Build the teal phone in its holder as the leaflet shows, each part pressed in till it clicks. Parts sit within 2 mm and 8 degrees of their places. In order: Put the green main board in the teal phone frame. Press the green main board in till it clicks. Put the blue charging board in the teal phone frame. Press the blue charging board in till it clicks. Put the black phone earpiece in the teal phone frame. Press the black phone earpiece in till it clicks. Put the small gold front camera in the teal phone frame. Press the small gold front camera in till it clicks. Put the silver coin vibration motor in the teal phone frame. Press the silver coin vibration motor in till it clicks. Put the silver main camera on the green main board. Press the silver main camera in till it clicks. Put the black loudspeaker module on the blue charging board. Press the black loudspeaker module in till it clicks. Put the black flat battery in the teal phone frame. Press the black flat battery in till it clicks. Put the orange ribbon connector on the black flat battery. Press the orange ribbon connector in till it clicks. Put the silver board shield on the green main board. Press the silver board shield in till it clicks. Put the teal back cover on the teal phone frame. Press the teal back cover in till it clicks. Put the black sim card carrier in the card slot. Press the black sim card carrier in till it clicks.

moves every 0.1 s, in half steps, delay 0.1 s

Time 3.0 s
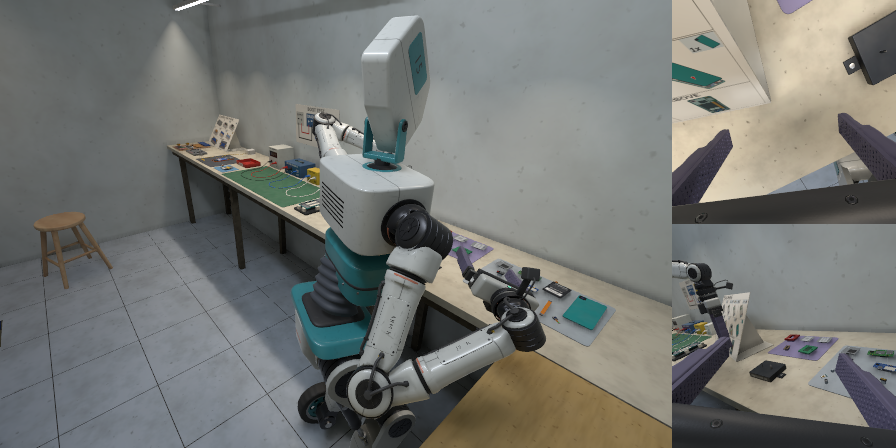C525 R595611430516507598592536483128e517639356 L550638552500600500535500406128e484550581

hold
B496500504
B486500513
B473499525
R496498500 B460499536
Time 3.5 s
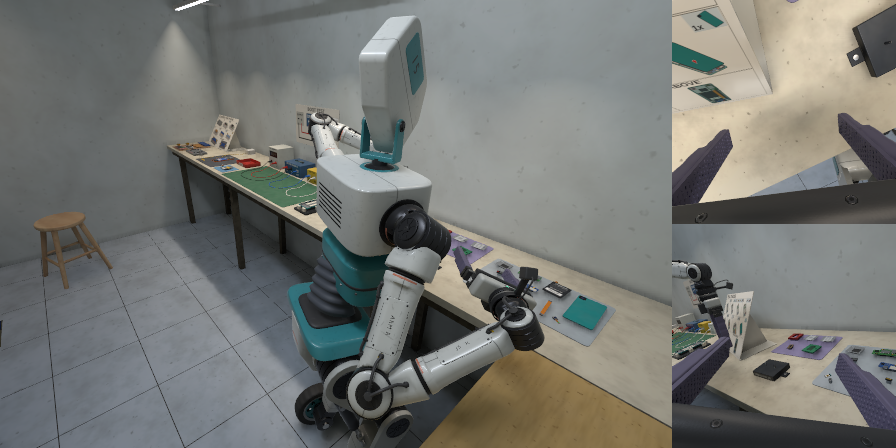C525 R591611431512508599592536486128e516639355 L540639551500600500539500408128e473550577

L496498500 B450498545
B444497551
B441497555
B440497556
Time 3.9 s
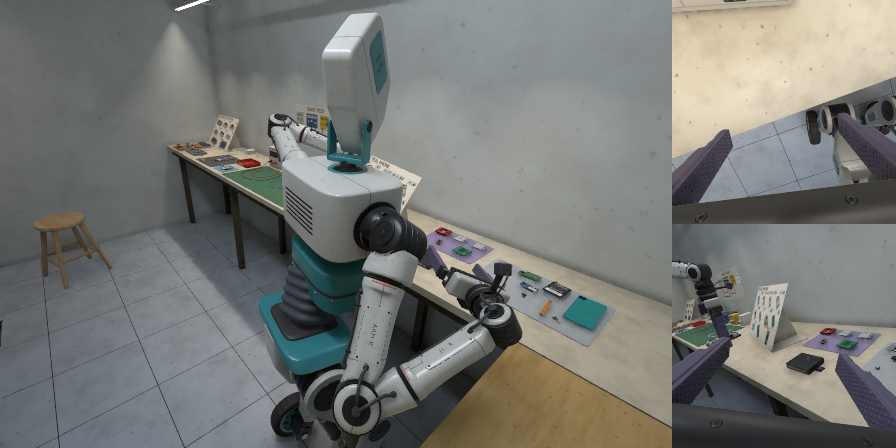C525 R570611434496507600593536501128e508639346 L502638544500600500552500415128e431550559

B443497553
B449498547
B458498539
B469499529
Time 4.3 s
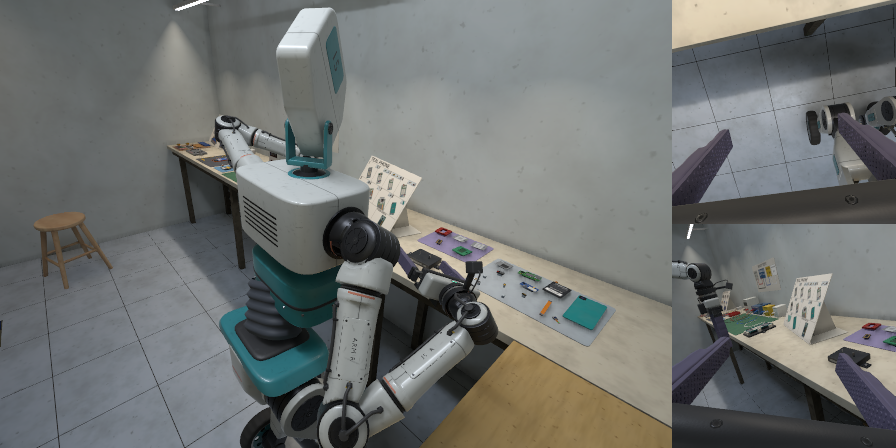C525 R551611433481507598592535515128e502639337 L467638532501600500564500424128e394550537

B482500518
R503502501 L505502502 B494500507
L504502503 B501500505
B502500512
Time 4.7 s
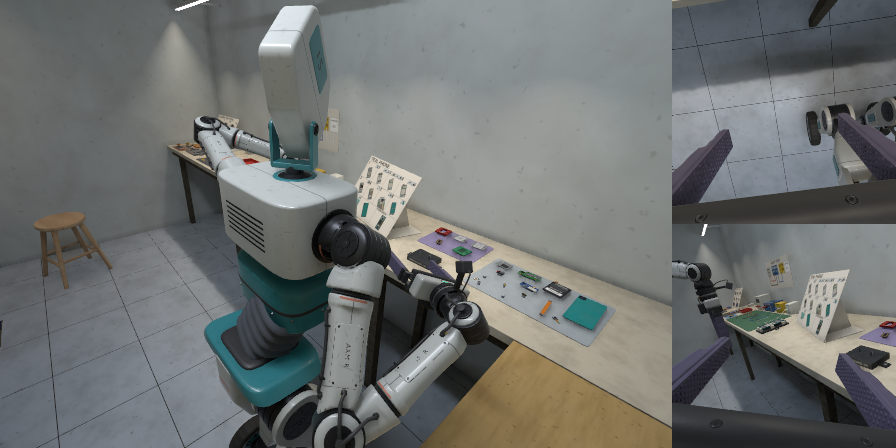C525 R547611433478507597592536518128e502639336 L460638529500600500567500426128e387550531

B500500522
L497500499 B499500531
B499500538
R501500502 B499500545
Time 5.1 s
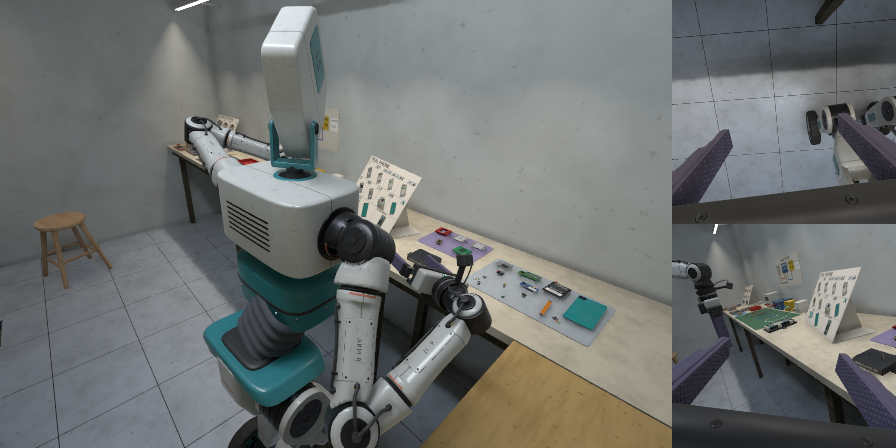C525 R546611441469507595590536526128e510639340 L450638529500600500574500432128e378550524

B500500552
B500500558
B500500563
L497500499 B500500568
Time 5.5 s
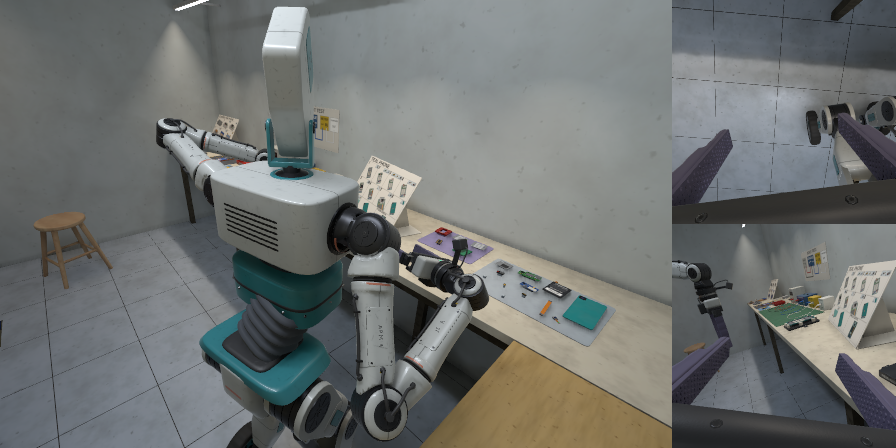C525 R541611455453507588583536542128e523639350 L431638525500600500585500447128e360550507

B500500572
B500500575
B500500577
B500500579
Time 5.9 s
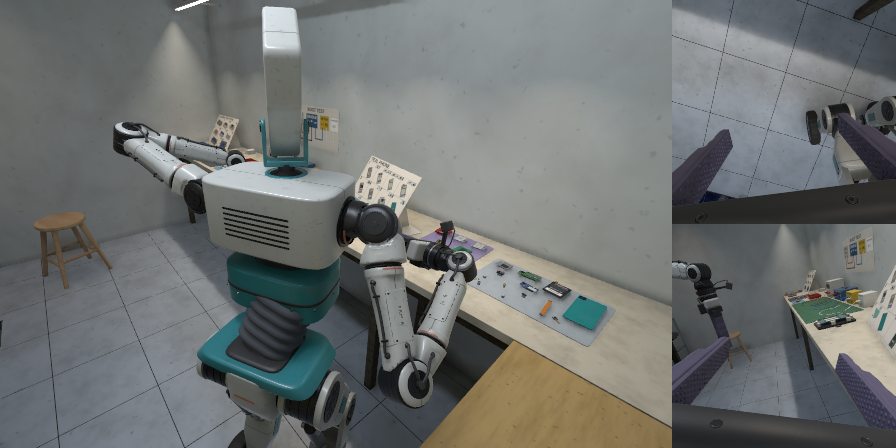C525 R530611473434507574571536560128e538639366 L407638515500600500595500468128e342550481

B500500580
B500500580
R500500500500500500500 B500500578
B500500576
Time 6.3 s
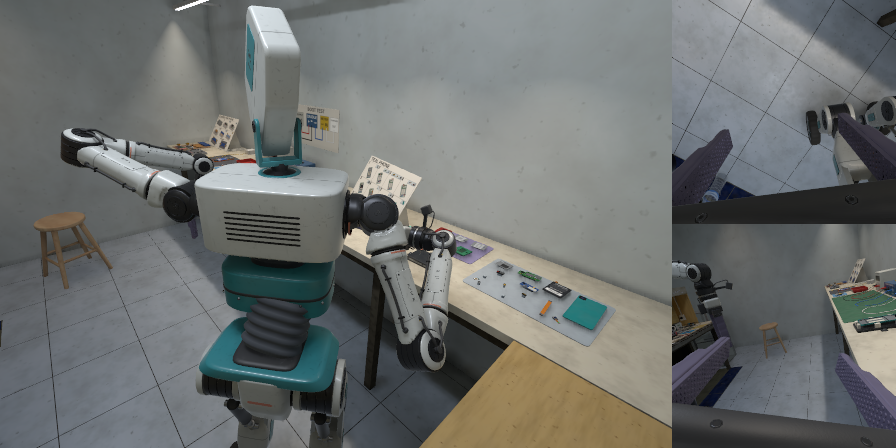C525 R515611488417507556554536576128e549639387 L385638498500600500600500492128e331550450

B500500573
B500500570
B500500566
B500500560
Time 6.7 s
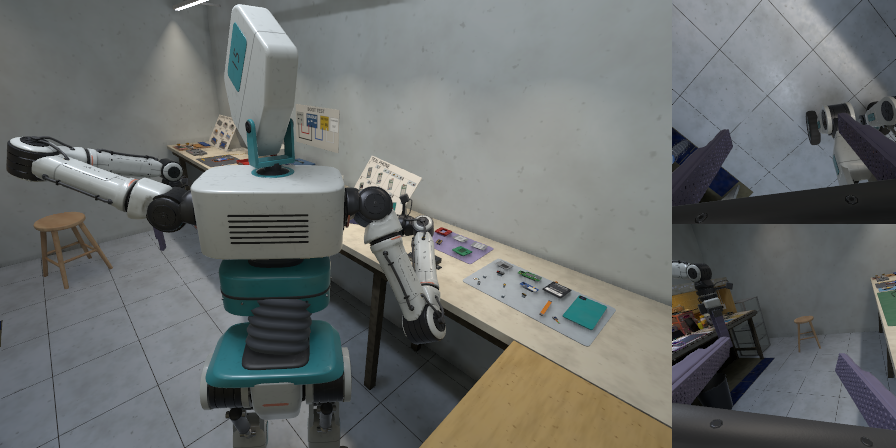C525 R499611498407507536536536586128e554639407 L370638480500600500599500514128e328550420

B500500554
B500500548
L500500500 B500500541
B500500533
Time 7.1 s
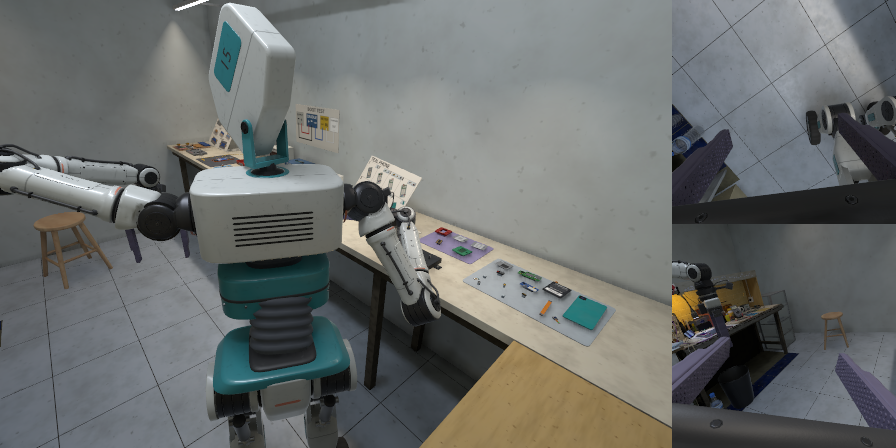C525 R486611503403507521523536591128e555639421 L362638465500600500596500529128e329550400

R502500499 L501500502 B500500525
B500500517
L501500502 B500500509
hold
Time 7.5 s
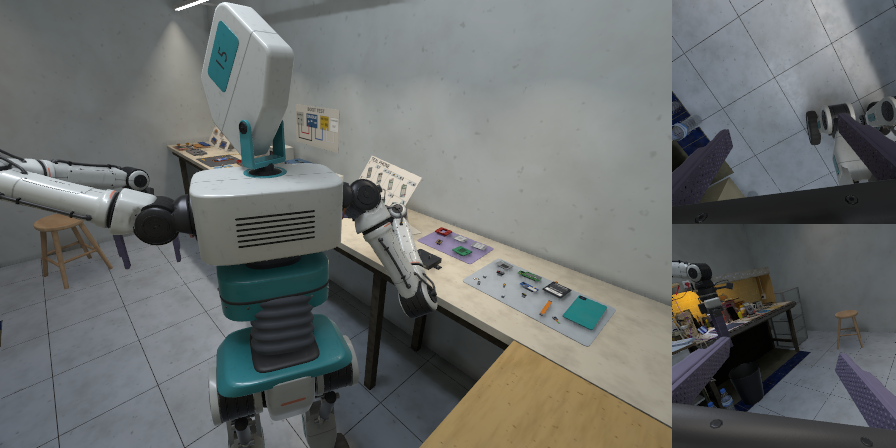C525 R482611504402507516518536592128e555639426 L360638459500600500594500534128e330550393

hold
hold
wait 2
R502498499
R504492498503498501500
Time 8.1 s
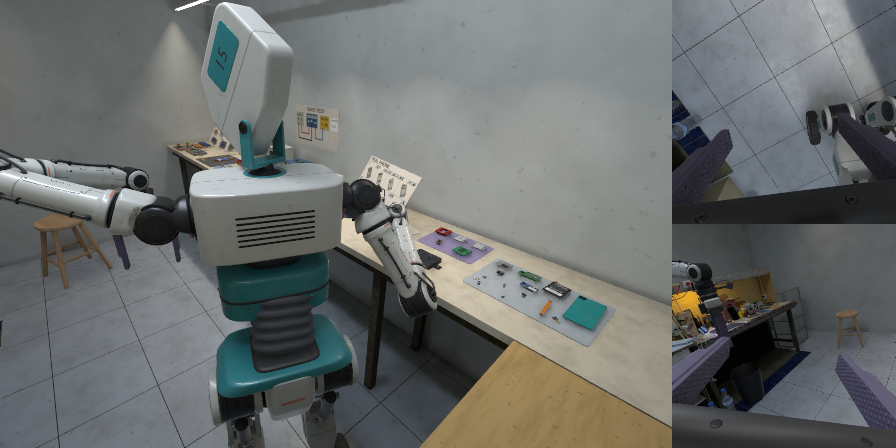C525 R482611504402507516518536592128e555639426 L360638460500600500594500534128e330550394

R507486496504496503500
R509482495505494502500
R512478494507492501500e517494516
R516470492509492504500e520492517
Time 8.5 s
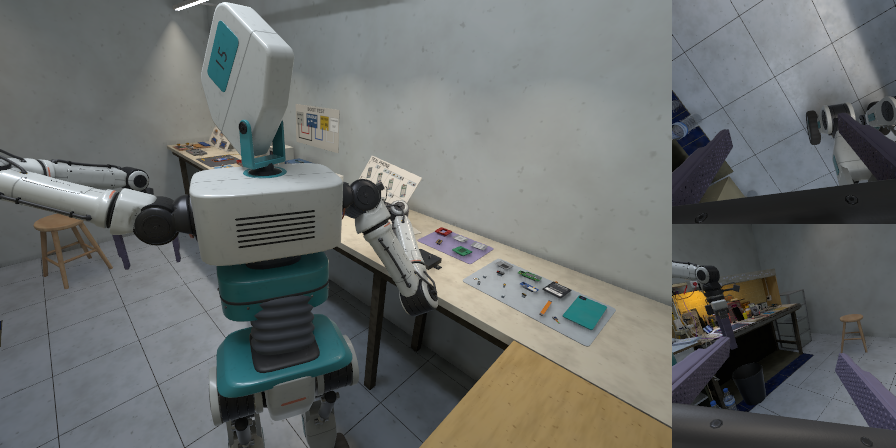C525 R484607503401506512513532594128e557638429 L360638460500600500594500534128e330550394

R519464488510490506500e519494520
R521456485512488505500e520494526
R525448483511486508500
R526438480511482512500
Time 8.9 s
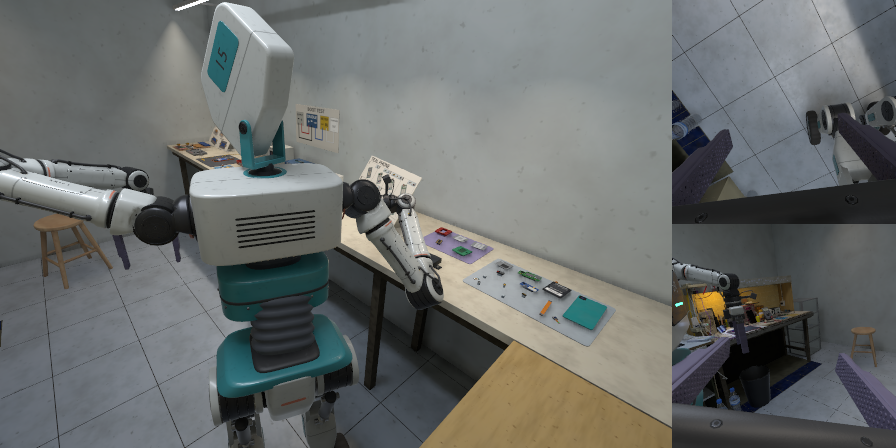C525 R489597500400500503503524597128e561637434 L360638460500600500594500534128e330550393

R525434478508480516500e503510550
R525438478505480518500e491518554
R528440475504480516500e487518554
R533440472505478515500e487516558
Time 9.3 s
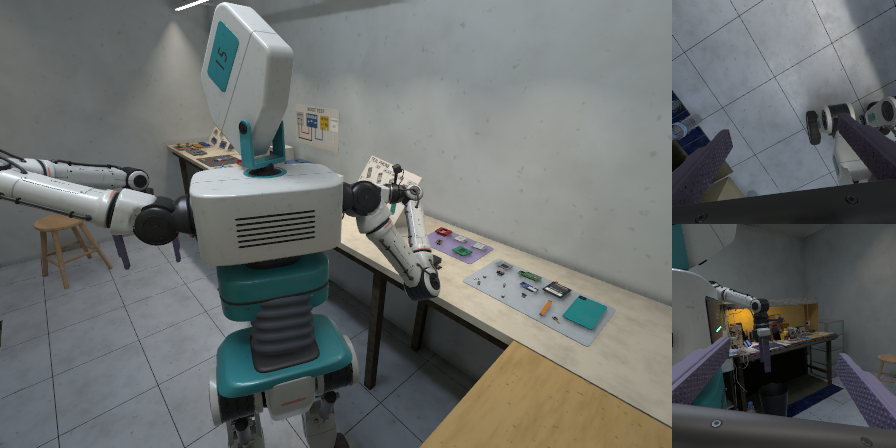C525 R495583495401489488486519597128e561640446 L360638460500600500594500534128e330550393

R538440465506476517500e487512563
R545442460508474516500e484510566
R553446453511472512500e484506571
R559452448514470511500e483500573
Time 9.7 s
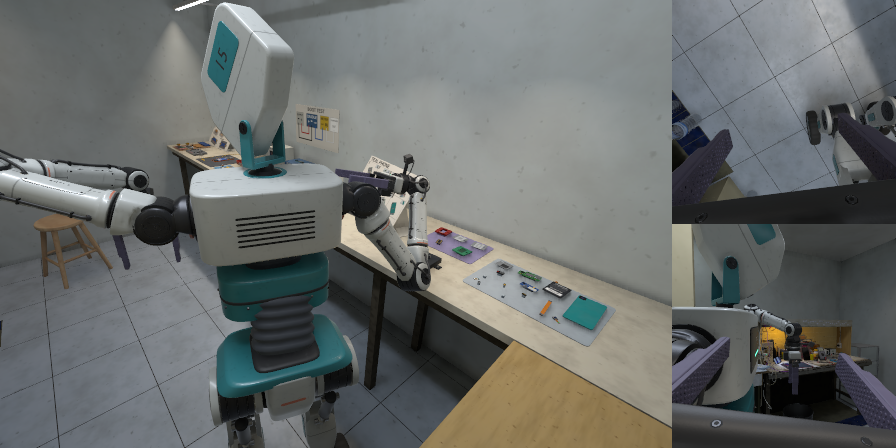C525 R505570485407480468466510593128e558642461 L360638460500600500594500534128e330550393

R565460443518468509500e481496574
R570470440521468507500e482490576
R577482439525468505500e482486576
R582494436529466503500e483480578
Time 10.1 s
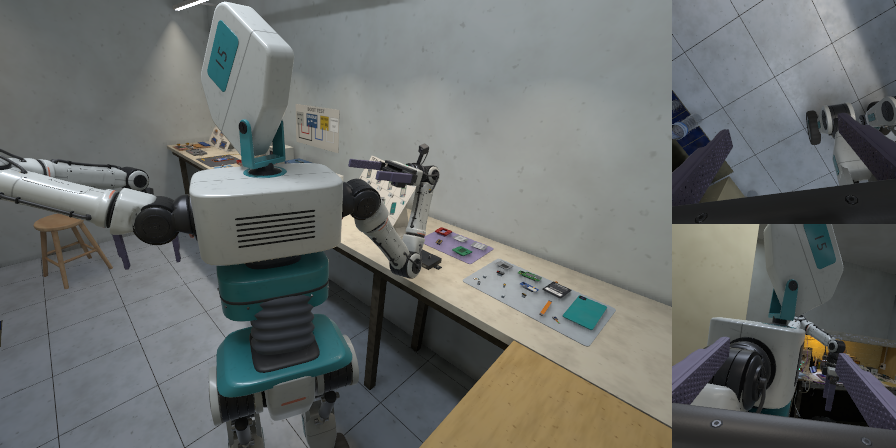C525 R521563472419483444444494583128e555639477 L360638459500600500594500534128e330550394

R595504432537464511500e483474573
R613508423548462528500e488478556
R625512419551458548500e492486533
R632522424550454560500e493494517
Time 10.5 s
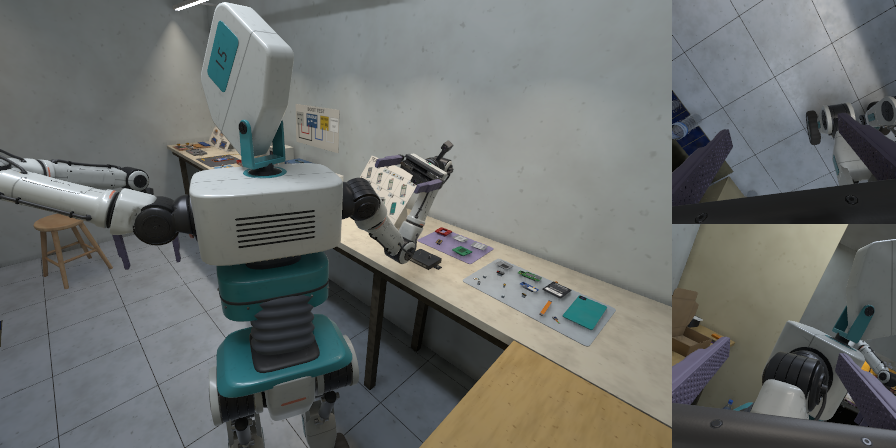C525 R545565455440493420430456556128e553634490 L360638460500600500594500534128e330550393

R637534433548452563500e495496512
R641546442545452567500e496496509
R643562455545450567500e496494511
R646574465548450568500e504486516
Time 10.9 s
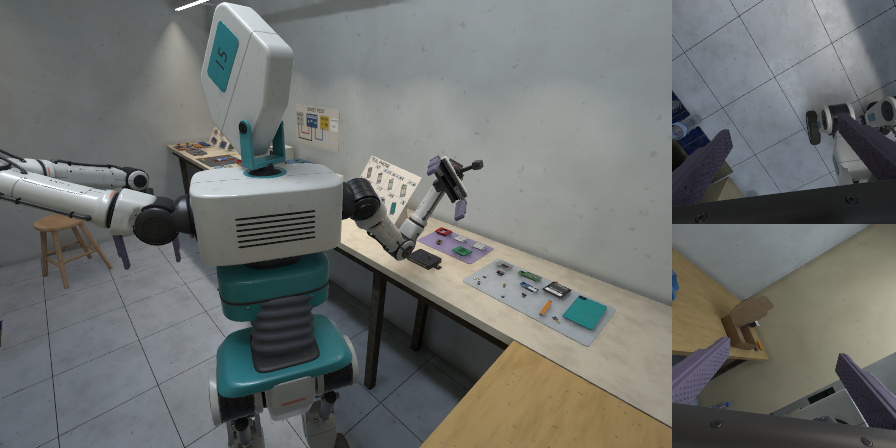C525 R575575442473505404452413509128e552633492 L360638460500600500594500534128e330550393

R642566462554458567500e529458526
R623548451556472557500e556426528
R601538442557482547500e569408521
R588540440557482543500e568404510
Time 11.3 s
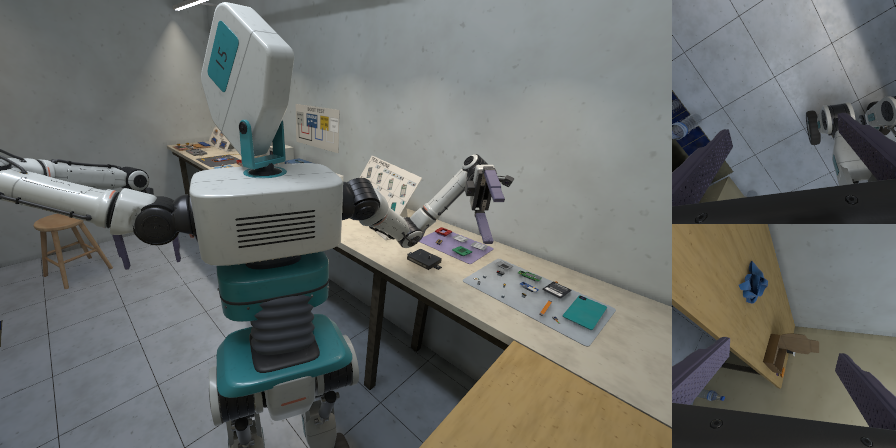C525 R603588432485538409495408462128e563618497 L360638460500600500594500534128e330550393

R582550441559478537500e565404496
R578560445561474532500e561408483
R572566452561470528500
R566572462563468522500
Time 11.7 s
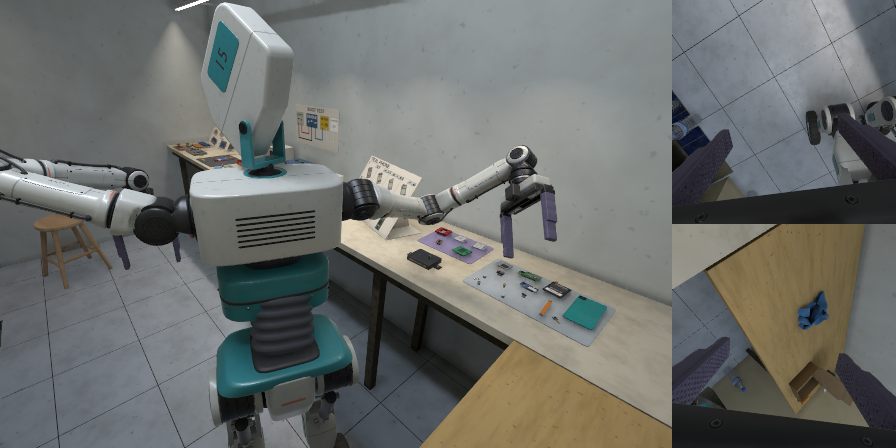C525 R620601420485572433526437427128e577597494 L360638460500600500594500534128e331550393

R562574471564468515500
R558572482562466507500
R555570490561466501500
R553564498558466495500
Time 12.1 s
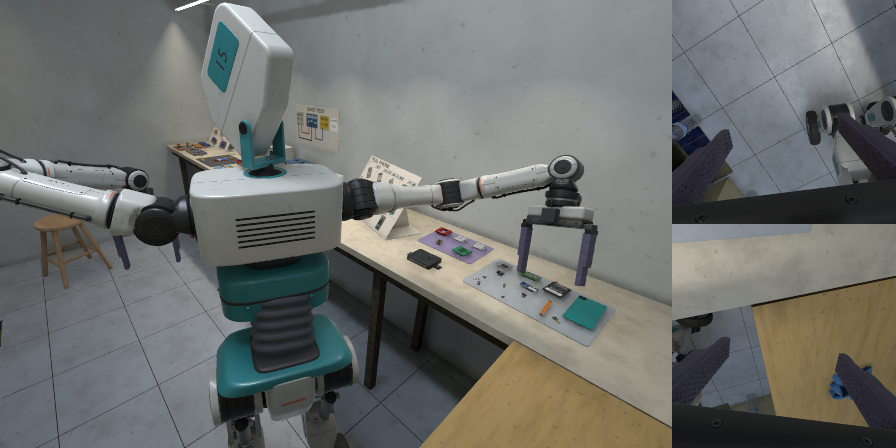C525 R632618416490595472549480415128e586581481 L360638460500600500594500534128e331550393

R551556503557468489500
R549546509555470484500
R547536510550474479500
R544528511546476477500
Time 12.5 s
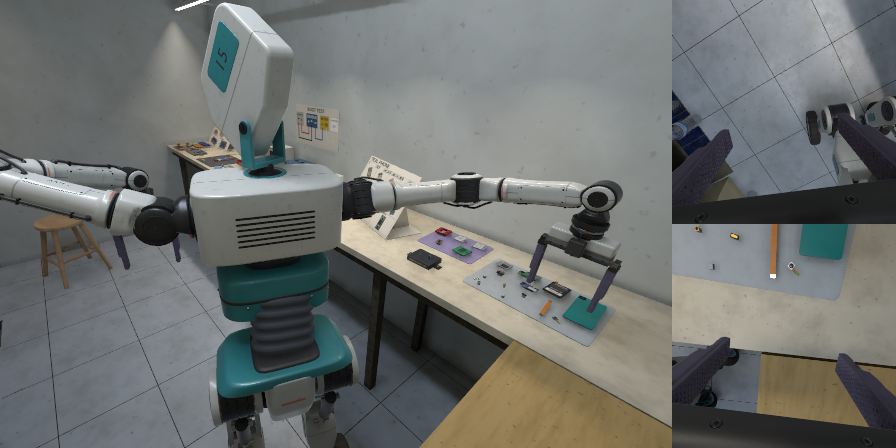C525 R643629418502599513567508426128e590573463 L360638460500600500594500534128e331550393

R541520511543480474500
R539512507540484473500
R537504506537486472500e497490432
R533498503532488470500e497490437
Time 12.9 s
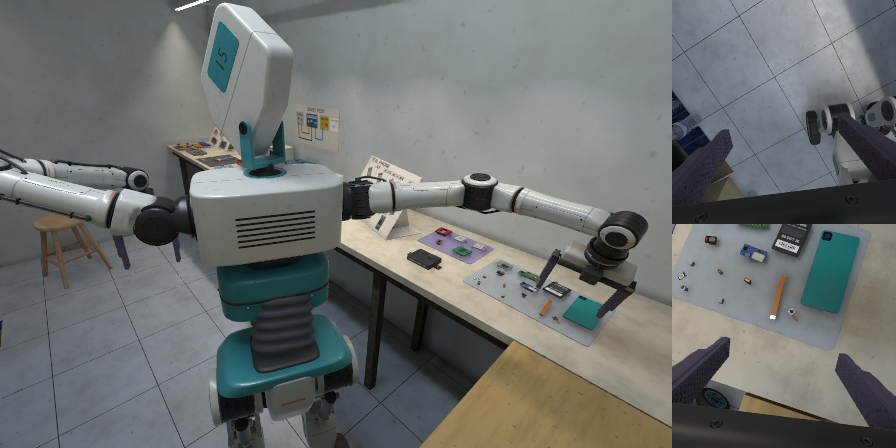C525 R652632421517588545579515440128e591570447 L360638459500600500594500534128e330550393

R530494498529492472500
R527492495525494474500
R523490493523496475500
R521488492520498477500
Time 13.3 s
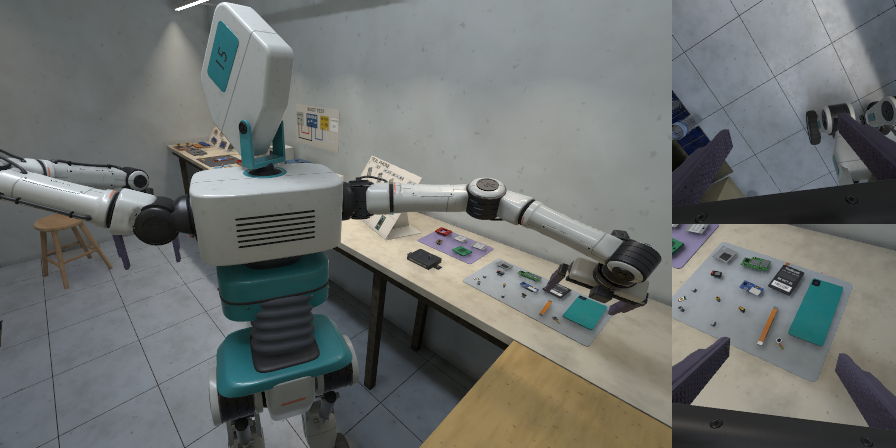C525 R658630420530572562585510448128e589571434 L360638459500600500594500534128e330550393

R517488489516500478500
R512490489513500482500
R511490490510500484500
R507492492507500487500
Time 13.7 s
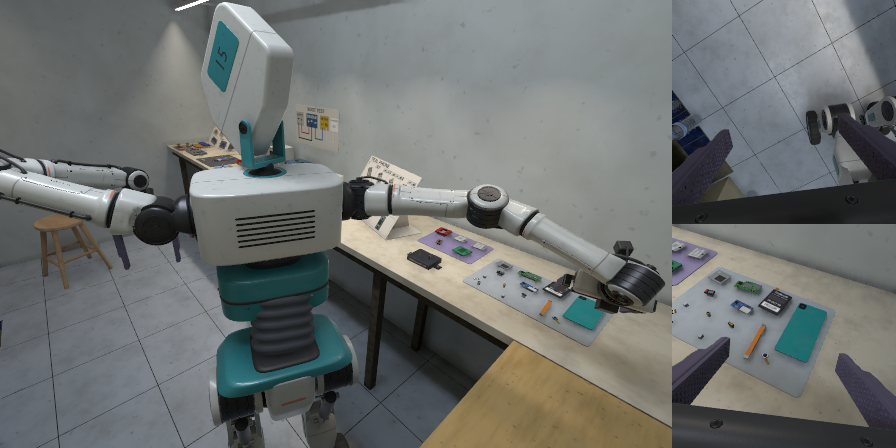C525 R661628418540560569586502449128e587572428 L360638459500600500594500534128e330550393

R506494495505500493500
R504496496504500496500
hold
hold
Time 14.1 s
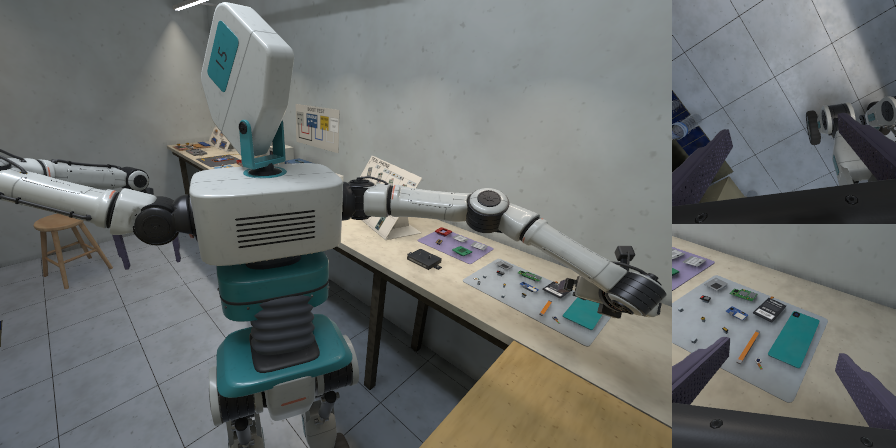C525 R662627417542556571586500449128e586573425 L360638459500600500594500534128e330550393

hold
R504498521500502500462
R506498544498506501500
R507500571496508502500
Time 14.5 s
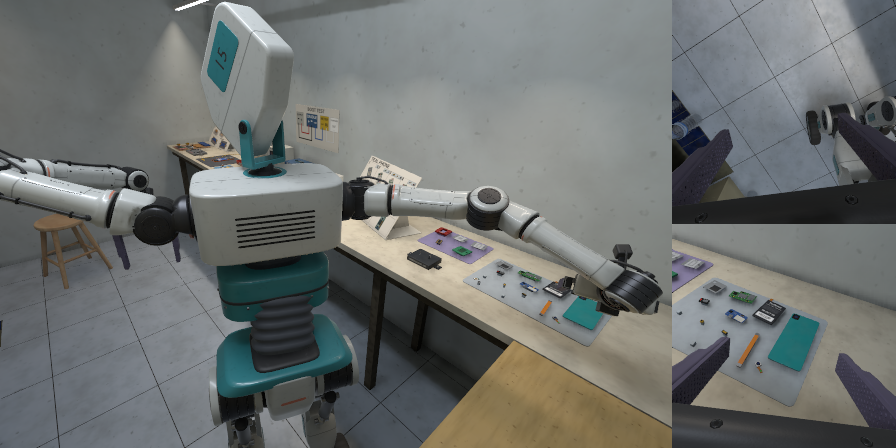C525 R663627421544556570585500447128e588571432 L360638459500600500594500534128e330550393

R510500591496508502500
R512502599496508502500
R512506599497510504500
R509510598499510503500
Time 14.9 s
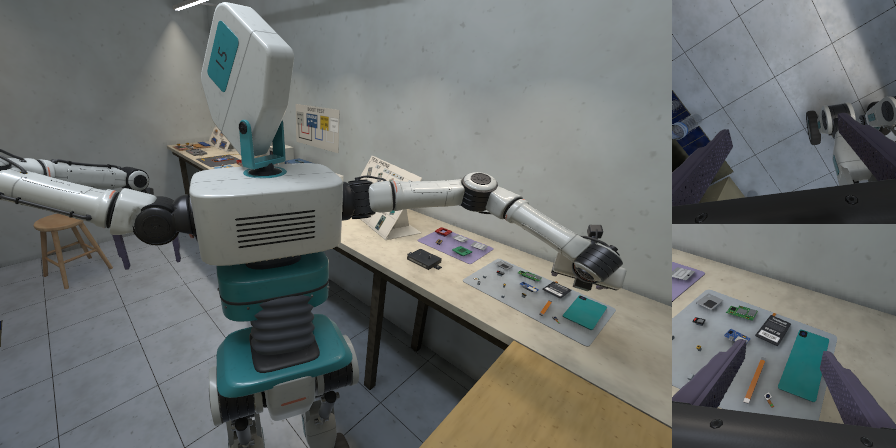C525 R665627442548559565580500440090e591573459 L360638460500600500594500534128e330550393

R509516598498510501500
R511522597496508502500
R513526597499508503500e470540587
R512528595499510503500
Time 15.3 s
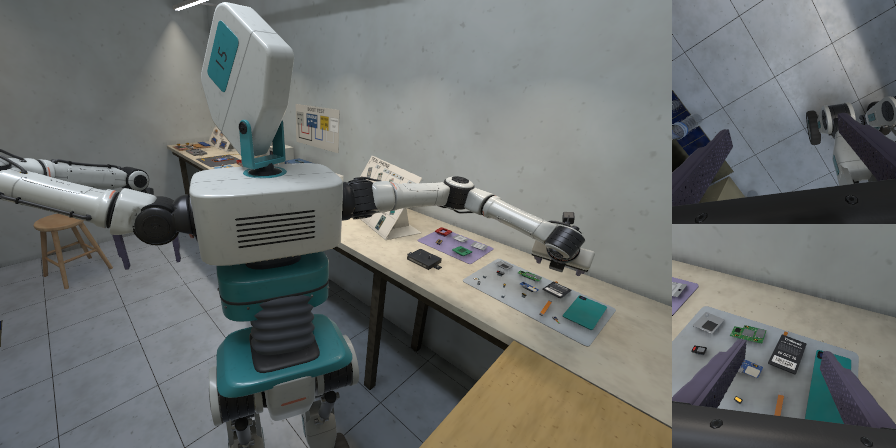C525 R668632464552562559576500435090e586583482 L360638460500600500594500534128e330550394

R512532595498510501500
R511538593498508501500
R511544589499508503500
R508558574498508501500
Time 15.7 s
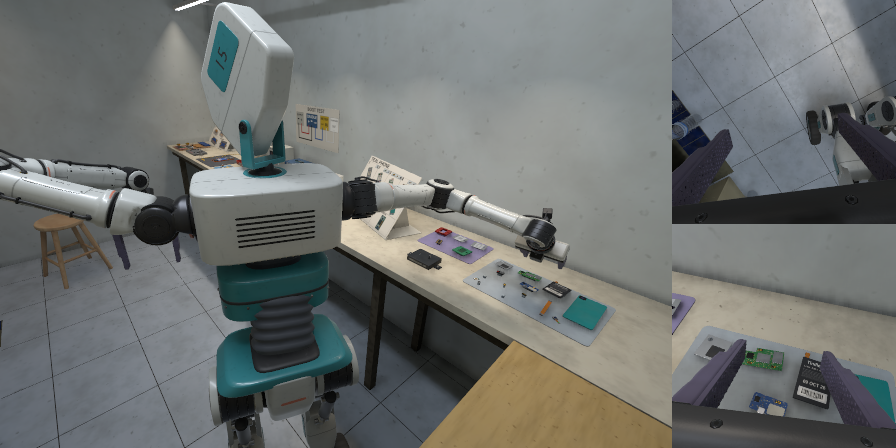C525 R671640485554564555571500429090e577589496 L360638460500600500594500534128e330550393

R507568559498506501500
R505560531e495496507
R502544508500502500500e505480497
R499522498
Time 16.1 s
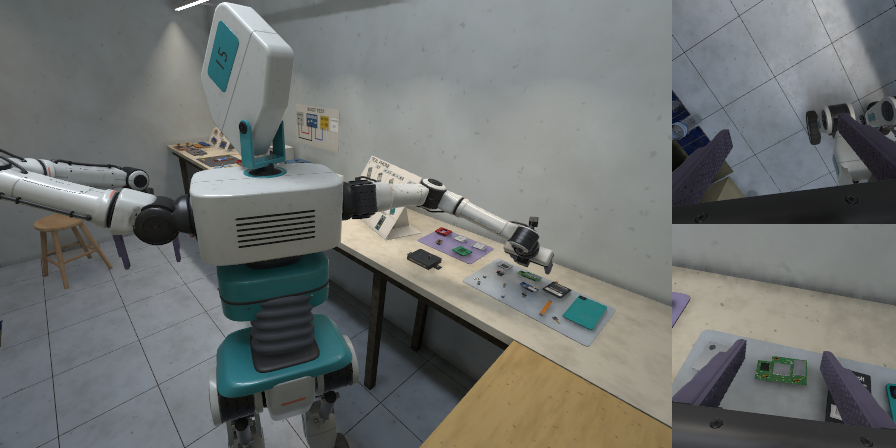C525 R672653493556564553569500427090e575588499 L360638460500600500594500534128e331550393

hold
hold
hold
R506514504500498500497
R510526506e515490481
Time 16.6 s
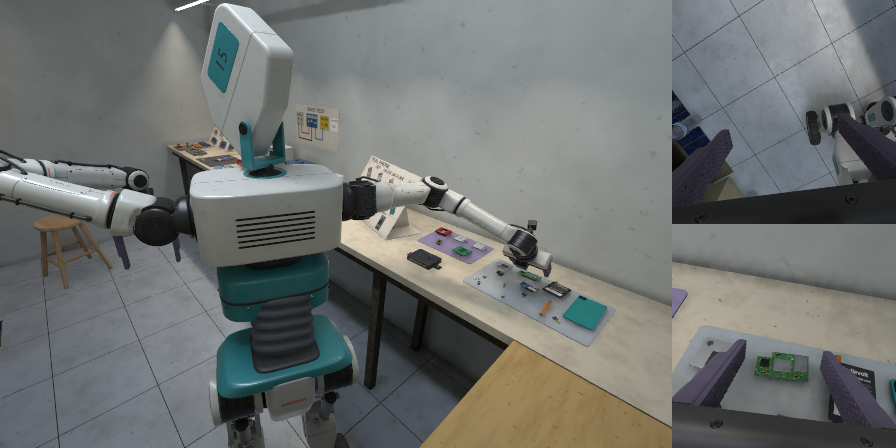C525 R672654493556564553569500427090e576588498 L360638460500600500594500534128e331550393

R507524501499500503500e512488485
R502518499499500503497e508488489
R500512500e505490493
R500508500500500500497e503494496
